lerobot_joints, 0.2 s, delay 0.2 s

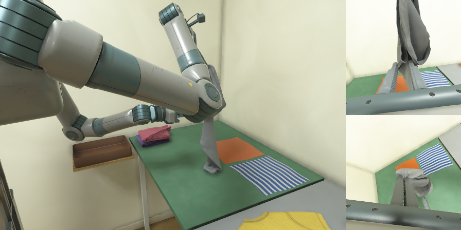R joints 61 4 -44 110 21 -116 98, 692 4 1279, 67 8 -74, -49 -70 -52, 3. L joints 15 14 -45 110 -39 -47 56, 679 33 1085, 98 -18 -10, -19 -98 0, 30. Torso joints 909. Base. Camera 62 -746 1414, 50 80 -33, 84 -54 -3
{"right_j1.pos": 60.6, "right_j2.pos": 4.4, "right_j3.pos": -43.8, "right_j4.pos": 109.8, "right_j5.pos": 21.3, "right_j6.pos": -115.7, "right_j7.pos": 97.6, "right_grip.pos": 3, "left_j1.pos": 15.5, "left_j2.pos": 14.4, "left_j3.pos": -44.6, "left_j4.pos": 110.1, "left_j5.pos": -38.8, "left_j6.pos": -46.5, "left_j7.pos": 56.0, "left_grip.pos": 24, "t1.pos": 909.3, "forward.pos": 0.0, "left.pos": 0.0, "turn_left.pos": 0.0}

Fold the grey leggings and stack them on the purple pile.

{"right_j1.pos": 60.6, "right_j2.pos": 4.3, "right_j3.pos": -43.7, "right_j4.pos": 109.8, "right_j5.pos": 21.2, "right_j6.pos": -115.8, "right_j7.pos": 97.7, "right_grip.pos": 0, "left_j1.pos": 16.6, "left_j2.pos": 13.9, "left_j3.pos": -44.3, "left_j4.pos": 108.4, "left_j5.pos": -38.3, "left_j6.pos": -45.8, "left_j7.pos": 56.0, "left_grip.pos": 24, "t1.pos": 909.3, "forward.pos": 0.0, "left.pos": 0.0, "turn_left.pos": 0.0}
